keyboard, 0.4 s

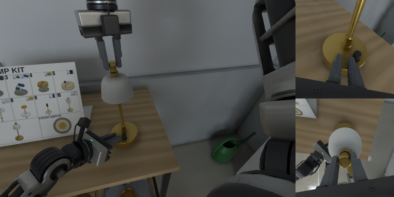R -97 125 332, 0 100 1, 84 0 54, 24. L -123 397 292, 47 51 72, 84 1 -55, 12. Base. Head -34 36. Camera 1245, 0 59 81, 100 0 0

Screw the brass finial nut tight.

R> e45 x9
